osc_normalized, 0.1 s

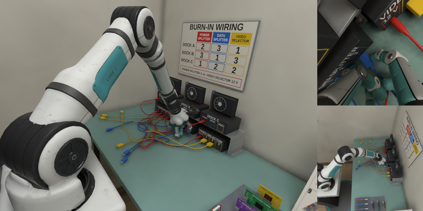R 701 271 831, 53 -2 -85, -83 21 -52, 39, tips 0 28 100, 15 -5 147, 16 22 108, -16 22 108, -24 -7 146. Base. Camera 51 -343 1305, 56 75 -36, 81 -58 6

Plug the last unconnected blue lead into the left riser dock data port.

[-0.014, 0.002, 0.001, -0.037, 0.022, 0.062, 0.51, 0.000, 0.000, 0.000, 0.000, 0.000, 0.000, 0.000, 0.000, 0.000, 0.000, 0.000, 0.000, 0.000, 0.000, 0.000, 0.000, 0.000, 0.000]
